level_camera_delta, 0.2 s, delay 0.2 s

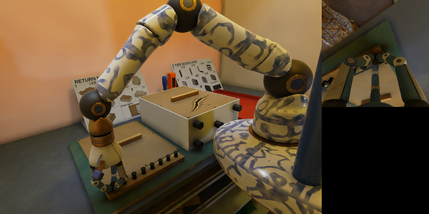R -169 390 408, 0 100 0, -90 0 43, 7, tips 0 -11 145, 10 6 145, -10 6 145. Base. Camera 434, -3 35 93, 100 7 0

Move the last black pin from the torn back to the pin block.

R500498500500500500506t500497500i503502500m497502501 B500500500
